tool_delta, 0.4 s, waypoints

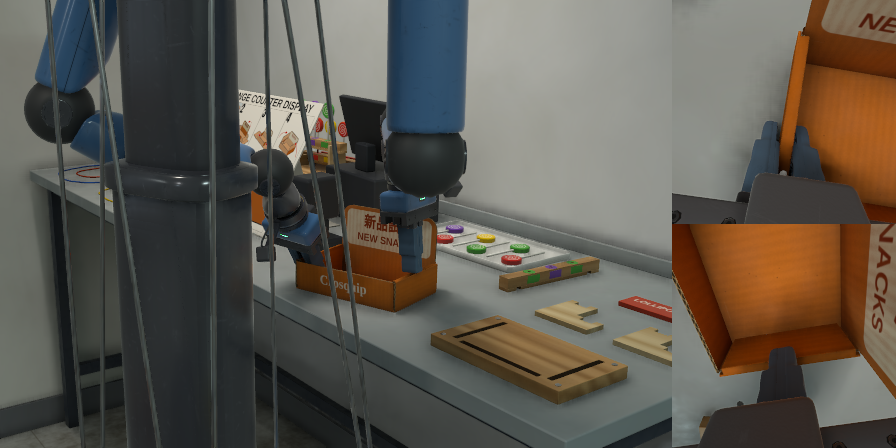R 123 404 1337, 7 100 -5, 58 0 81, 0. L -38 442 1433, 29 84 47, 80 6 -60, 13. Base. Camera 468, 0 25 97, 100 0 0

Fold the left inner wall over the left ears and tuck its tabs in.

R573520473501510501500 L500498501501500500497 B500500499
